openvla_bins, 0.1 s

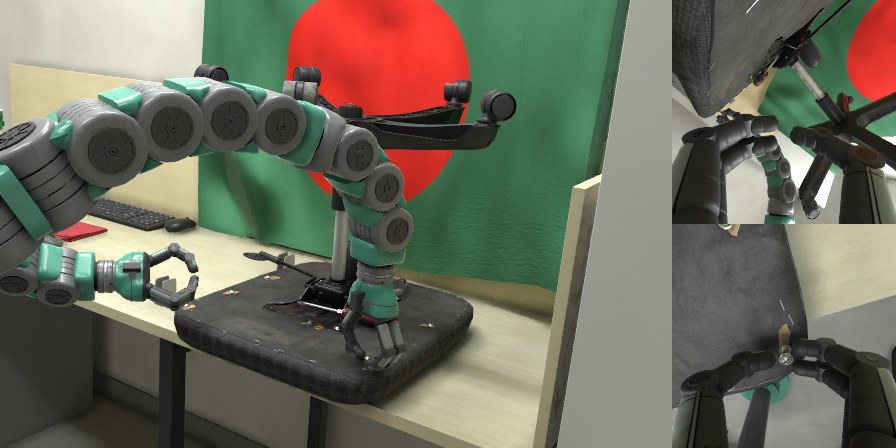R 52 231 1205, -8 97 25, 67 23 -70, 16, tips 0 -17 129, 12 16 131, -12 16 131. L -253 95 1336, 97 1 23, -11 -86 50, 11, tips 0 15 130, 12 -13 131, -12 -14 131. Camera 591, 7 -97 -25

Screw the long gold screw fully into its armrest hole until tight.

128 128 128 131 86 117 31 128 128 128 128 128 128 128 128 128 128 128 128 128 128 128 22 128 128 128 128 128 128 128 128 128
